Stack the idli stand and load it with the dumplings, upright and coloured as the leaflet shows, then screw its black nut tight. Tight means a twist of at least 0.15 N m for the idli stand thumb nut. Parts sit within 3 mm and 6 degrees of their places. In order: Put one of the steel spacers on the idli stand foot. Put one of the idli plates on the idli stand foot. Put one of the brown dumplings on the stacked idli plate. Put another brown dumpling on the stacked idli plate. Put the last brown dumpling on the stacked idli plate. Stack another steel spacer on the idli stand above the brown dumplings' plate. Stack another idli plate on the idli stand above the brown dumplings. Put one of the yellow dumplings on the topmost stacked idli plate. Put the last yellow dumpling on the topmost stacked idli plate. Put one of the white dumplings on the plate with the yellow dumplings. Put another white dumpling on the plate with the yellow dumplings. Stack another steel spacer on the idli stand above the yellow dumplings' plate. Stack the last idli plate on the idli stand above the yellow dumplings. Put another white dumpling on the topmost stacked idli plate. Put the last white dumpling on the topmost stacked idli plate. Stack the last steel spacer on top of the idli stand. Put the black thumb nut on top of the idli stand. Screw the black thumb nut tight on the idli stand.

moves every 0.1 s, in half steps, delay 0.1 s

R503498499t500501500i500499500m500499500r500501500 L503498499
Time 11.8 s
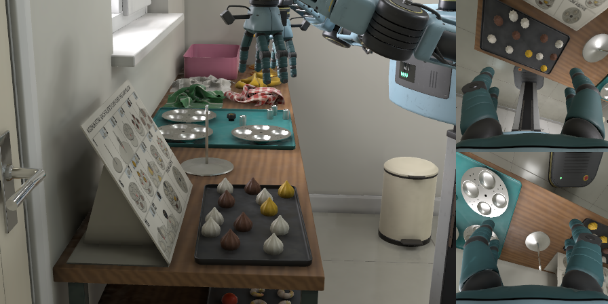C518 R531583691500600500534500406112t519434631i519566631m481566631r481434631e583562737 L515566588500600500466500594112t519566631i519434631m481434631r481566631e571539543

R501498496500502500500t500512500i500488500m500488500r500512500 L505500491499502502500
R498500493499506497500 L510504482499504502500
R493500485497512490500t500511500i500489500m500489500r500511500 L521510458500508506500e517498443
R485500476493520485500t500510499i500490499m500490499r500510499e460488493 L531518433501514509500e533490410
R477500467490530480500t500511500i500490500m500490500r500510500e449484489 L542526407501520511500e553482383
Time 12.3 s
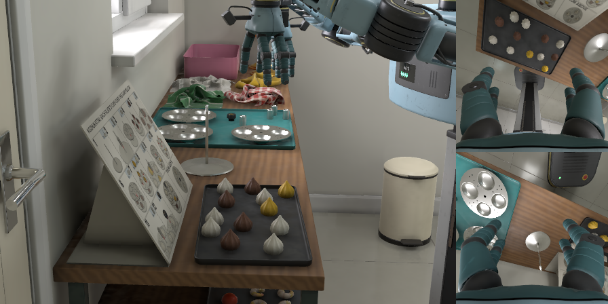C518 R531583691502600499532499405093t519446631i519555632m481555632r481445632e582561737 L516567586499600500468500595112t519566631i519434631m481434631r481566631e572539540

R473502461489536475500t500511500i500489500m500489500r500511500e446482486 L551532388500524513500e569488371
R470502458488540473500t500512500i500489500m500489500r500511500e444478483 L558536378500526513500e581504369
R471502456488540473500t500512500i500489500m500489500r500511500 L560538373500526513500
R469502456488542473500t500512500i500489500m500489500r500511500 L561538371500526513500
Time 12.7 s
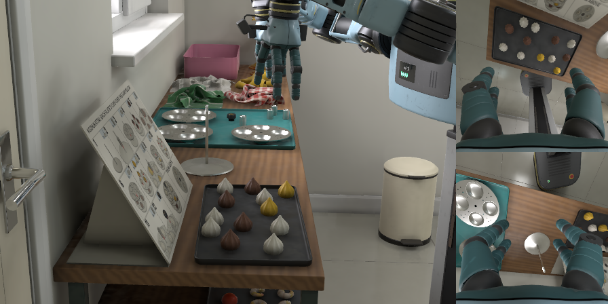C518 R528584686512599494517492402072t519457631i519545631m481545631r481455631e574558735 L521571574492600500477499597112t519566631i519434631m481434631r481566631e582537521

R469502456488542473500t500511500i500489500m500489500r500511500 L561538371499528515500
R468504457488542473500t500505500i500489500m500489500r500511500 L562538369499528515500
R468504457488542473500t500504500i500495500m500495500r500505500 L561538371499528515500
R468504457486542472500t500501500 L561538371499528515500
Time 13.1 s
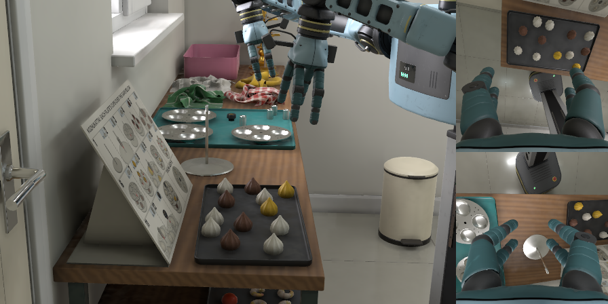C518 R522584678526595482490484402043t519472631i519531632m481531632r481469632e566554732 L532577552483599502493497600112t519566631i519434631m481434631r481566631e598543503

R469502456486542472500t500509498i500490497m500490497r500510497e467468480 L559538370499528515500
R469504456486542472500t500502499i500497499m500497499r500503499e469468479 L559538370499528515500
R470504458488542473500t500507498i500488497m500488497r500512497 L559538370499526515500
R470504458488542473500t500497501i500502501m500502501r500498501 L557536376499526515500
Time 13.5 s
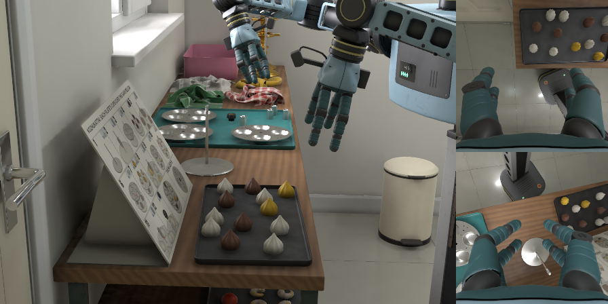C518 R518585672535589471469482407033t519476631i519526631m481526631r481474631e561549729 L539583534476597504507497600112t519566631i519434631m481434631r481566631e619549493

R469504460488542473500t500497501 L554532385497524514500
R470504458486542474500 L545526405498520512500
R468504457486542474500 L535520429497514508500
R468504457486542472500 L522514455499508504500
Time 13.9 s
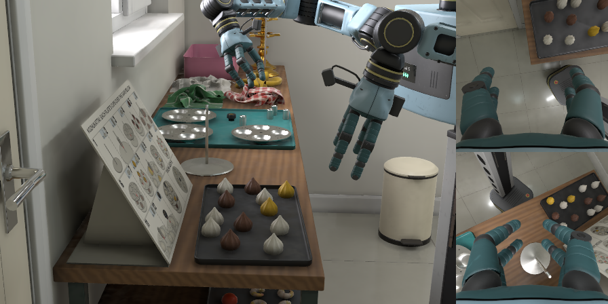C518 R513585664541580456444484419034t519475631i519525631m481525631r481475631e557546726 L549589514469595508522499597112t519566631i519434631m481434631r481566631e638553490

R467504459486542472500 L512508477499504502500
R469506460486542472500
R470506458486542472500 L503500497
R474504459486540472500
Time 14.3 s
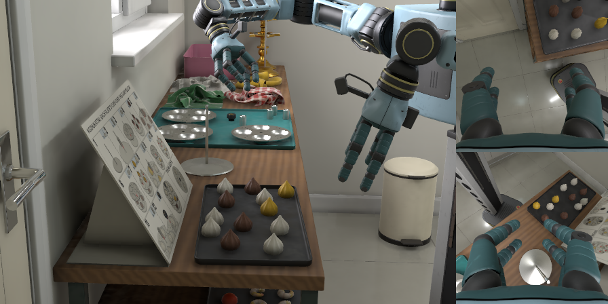C518 R508586658541571443427488432035t519474631i519526631m481526631r481474631e554544723 L551590508467594509526500597112t519566631i519434631m481434631r481566631e643554491

R475504462488538475500
R479504468490532480500
R485502476493526485500
R491500484
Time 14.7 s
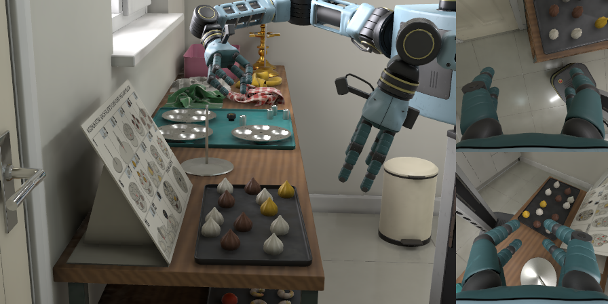C518 R503587650537561430413497451035t519474631i519526631m481526631r481474631e552545722 L551590508467594509526500597112t519566631i519434631m481434631r481566631e643554491

hold
R499498497498504499500
R502500501498502499500
hold
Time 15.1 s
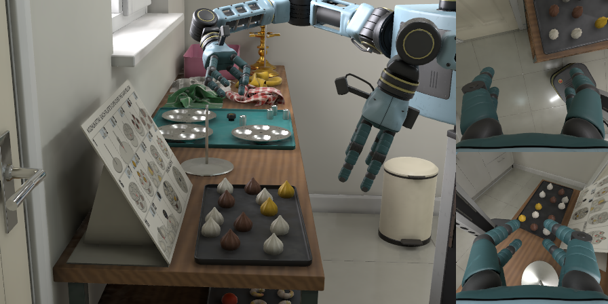C518 R501587648535558426410500457035t519474631i519526631m481526631r481474631e551545721 L551590508467594509526500597112t519566631i519434631m481434631r481566631e643554491

hold
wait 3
R504498499
L504498501
hold
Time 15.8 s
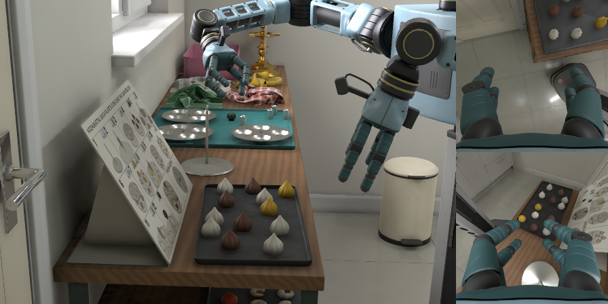C518 R502587648535557426409500458035t519474631i519526631m481526631r481474631e552545722 L551590508467594509526500597112t519566631i519434631m481434631r481566631e643554491

hold
hold
B500499499
B500493495
B500483487
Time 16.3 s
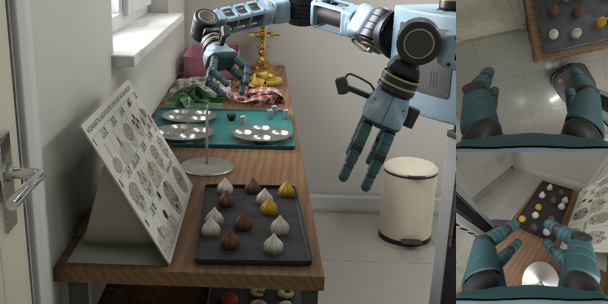C518 R502587648535557426409500458035t519474631i519526631m481526631r481474631e552545722 L551590508467594509526500597112t519566631i519434631m481434631r481566631e643553491

B500472477
B499461468
B499452462
B498445456
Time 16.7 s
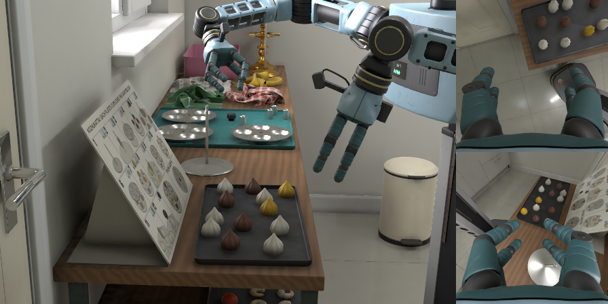C518 R500587666530558424407500463035t519474631i519526631m481526631r481474631e555545737 L541591523468594511532499595112t519566631i519434631m481434631r481566631e632553500

R503498503 B498440452
B497436449
B497436449
B497437450
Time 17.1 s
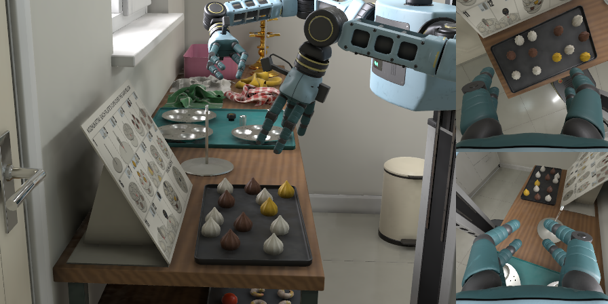C518 R501587708519557420403500477035t519474631i519526631m481526631r481474631e564545770 L522590561470594516544500590112t519566631i519434631m481434631r481566631e609553525

B498441453
B499447457
B499455463
B499464471
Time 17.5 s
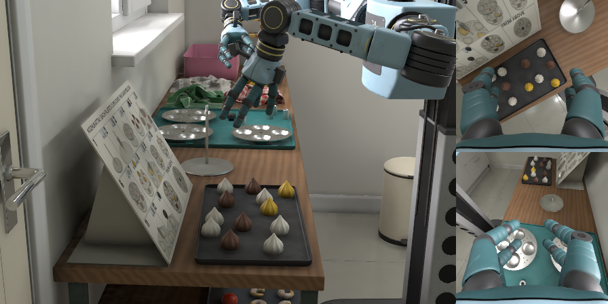C518 R507587751508557418400500490035t519474631i519526631m481526631r481474631e579545802 L507590602472594519556500583112t519566631i519434631m481434631r481566631e589553554

B499475480
B500486489
hold
hold
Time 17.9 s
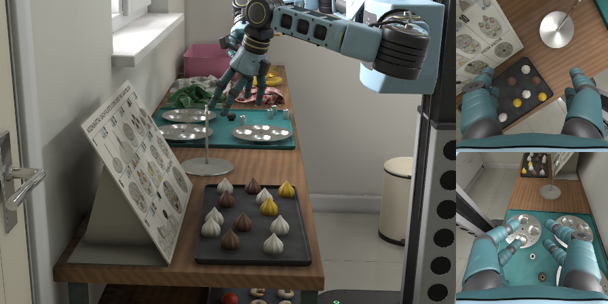C518 R513587769502557418400500497035t519474631i519526631m481526631r481474631e587545816 L503590621473594521562500579112t519566631i519434631m481434631r481566631e581554568

hold
hold
hold
hold
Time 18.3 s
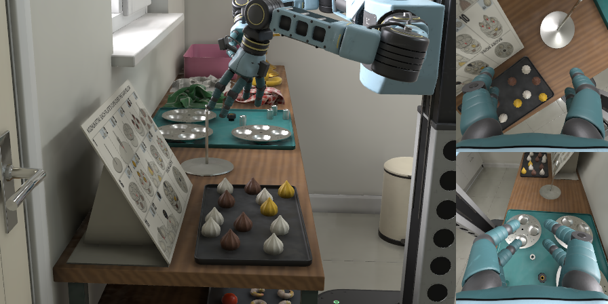C518 R512587768503557418400500497035t519474631i519526631m481526631r481474631e587545816 L503590620473594521562500579112t519566631i519434631m481434631r481566631e581553568

hold
hold
R503502499500504500500 L503486499
R502506501500510500500 L502474501
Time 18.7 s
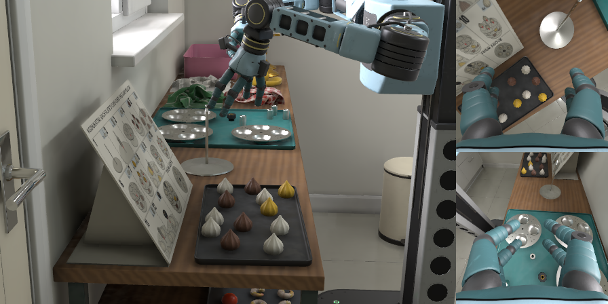C518 R512587769503557418400500497035t519474631i519526631m481526631r481474631e587545816 L503590620473594521562500579112t519566631i519434631m481434631r481566631e581553568

R504514501500518500500 L501460503
R504524501500528500500 L501460503
R503544503500536500500 L501482503
R503566503500540500500 L501510503
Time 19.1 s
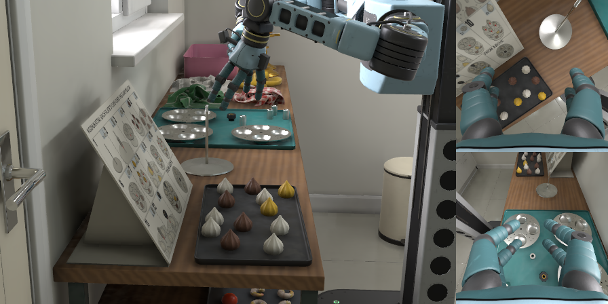C518 R512589769496557418400500505035t519474631i519526631m481526631r481474631e590547818 L503586621473594521562500579112t519566631i519434631m481434631r481566631e580553568

R501588503500538500500e542528508 L501532503
R502606501500534500500e527522503 L500538500
R502614501500524500500e504512501 L500528500
R504618501502516501500e484502497
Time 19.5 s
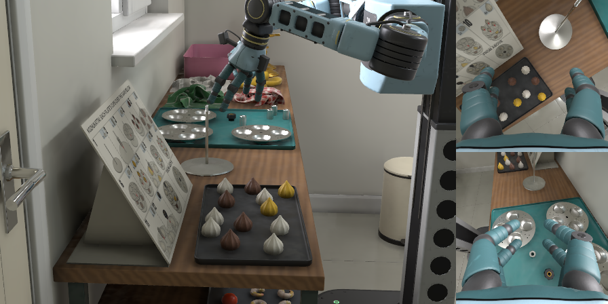C518 R512601769480557420403501524035t519474631i519526631m481526631r481474631e597552819 L503588621473594521562500579112t519566631i519434631m481434631r481566631e580553568

R504614501e464494494
R504606501e456492491
R504586501502504501500e460500493
R504562501e472506495 L503500499
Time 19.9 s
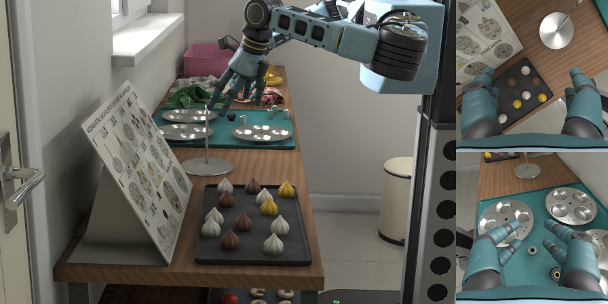C518 R512618769475557422405500531035t519474631i519526631m481526631r481474631e593552819 L502590621473594521562500579112t519566631i519434631m481434631r481566631e580554568

R504534501
R504516499
hold
hold
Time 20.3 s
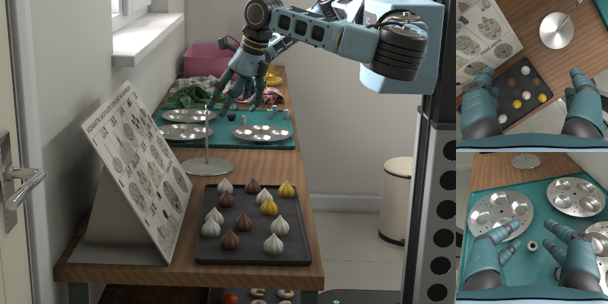C518 R512626769474558422405500532035t519474631i519526631m481526631r481474631e590552818 L502591621473594521562500579112t519566631i519434631m481434631r481566631e580554568

hold
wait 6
R502500501500504500500
R502500501500510500500
R502502501500520500500
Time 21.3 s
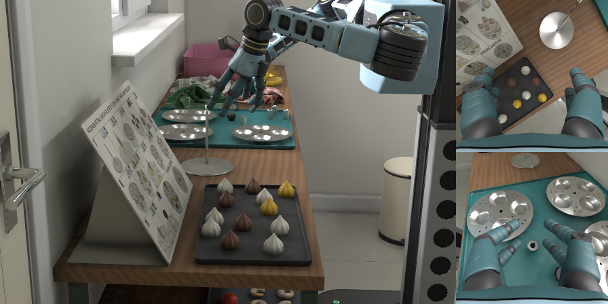C518 R512627769473558423406500533035t519474631i519526631m481526631r481474631e590552818 L502591621473594521562500579112t519566631i519434631m481434631r481566631e580554568

R503504499500530500500
R502506501500540500500
R502508501500546500500
R502508501499550502500
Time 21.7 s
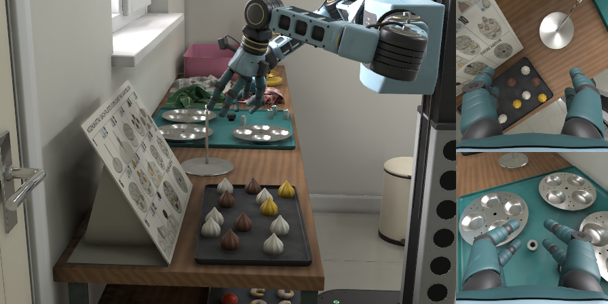C518 R512628770462558428412500547035t519474631i519526631m481526631r481474631e596554819 L502591621473594521562500579112t519566631i519434631m481434631r481566631e580554568

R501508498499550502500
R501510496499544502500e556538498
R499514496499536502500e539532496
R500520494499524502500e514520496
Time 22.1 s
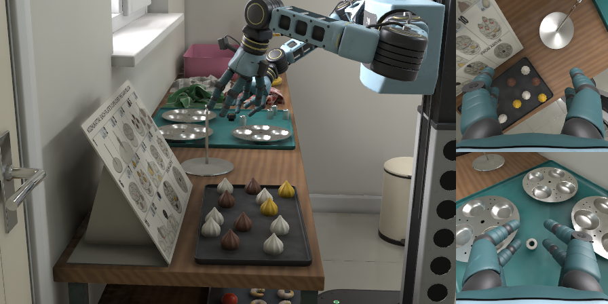C518 R511630770445558440427500568035t519474631i519526631m481526631r481474631e605559820 L503591621473594521562500579112t519566631i519434631m481434631r481566631e580554568

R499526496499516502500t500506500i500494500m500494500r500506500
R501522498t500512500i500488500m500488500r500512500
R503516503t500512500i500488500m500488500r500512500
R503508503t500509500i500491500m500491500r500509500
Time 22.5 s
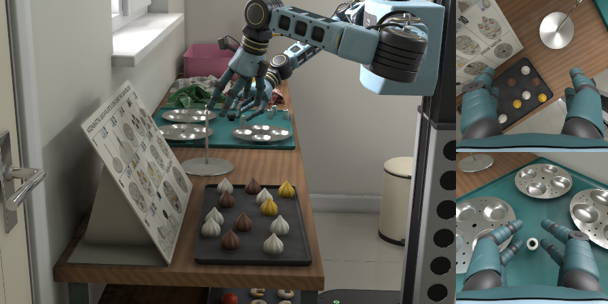C518 R511633769439557445433500574022t519482631i519519631m481519631r481481631e606561820 L502591621473594521562500579112t519566631i519434631m481434631r481566631e580554568

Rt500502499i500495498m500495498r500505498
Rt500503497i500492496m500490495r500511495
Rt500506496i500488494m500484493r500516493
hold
